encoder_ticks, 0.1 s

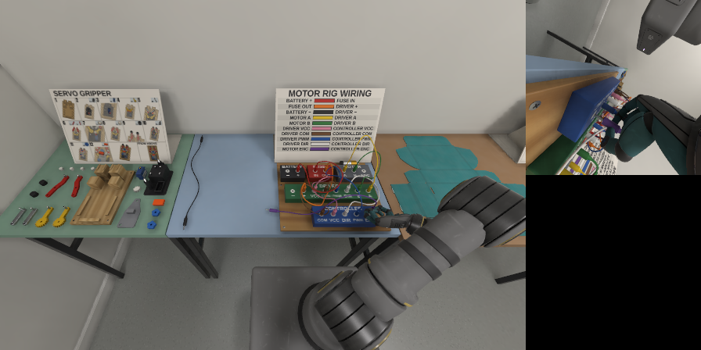R joints 57 48 -8 104 62 93 125, 367 -201 77, 90 27 -34, -28 96 2, 0, tips 16 31 90, 15 50 90, 5 38 53. Torso joints 555. Base. Head 0 52. Camera 14 158 701, 62 0 -79, 0 -100 0
2695,2591,1956,3237,2751,3111,3472,0,16,31,90,15,50,90,5,38,53,555,0,0,2048,2048,2639

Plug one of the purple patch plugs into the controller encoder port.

2696,2603,1957,3232,2752,3108,3466,0,17,38,86,16,43,86,5,37,53,555,0,0,2048,2047,2639
